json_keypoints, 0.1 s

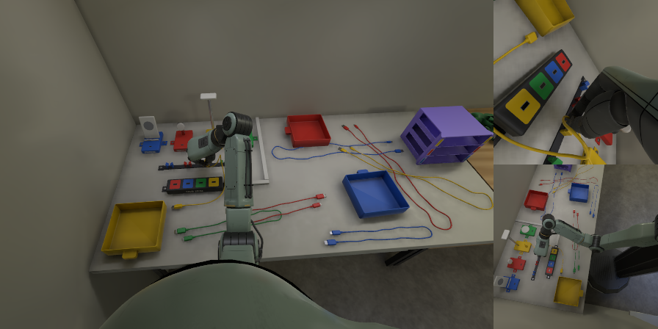R 670 -31 49, 33 -5 -94, 18 98 1, 0, tips 20 48 149, 22 62 150, 8 54 76, -13 51 68. Base. Head -17 51. Camera 102 -22 720, 59 -18 -78, -29 -96 0
{"arm": {"points": [629.9, -24.9, 162.3, 668.1, -40.8, 49.2, 671.8, -21.2, 49.5], "thumb": [20.1, 48.4, 149.3], "index": [22.3, 62.4, 150.4], "middle": [8.1, 54.0, 75.5], "ring": [-13.5, 51.3, 67.5]}, "base": [0.0, 0.0, 0.000], "head": [-0.298, 0.899]}

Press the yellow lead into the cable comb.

{"arm": {"points": [629.3, -25.0, 162.1, 667.9, -40.7, 49.1, 671.6, -21.0, 49.4], "thumb": [20.6, 63.5, 144.1], "index": [24.3, 48.4, 145.3], "middle": [8.2, 53.4, 75.8], "ring": [-13.5, 50.8, 67.7]}, "base": [0.2, 0.0, 0.000], "head": [-0.295, 0.898]}
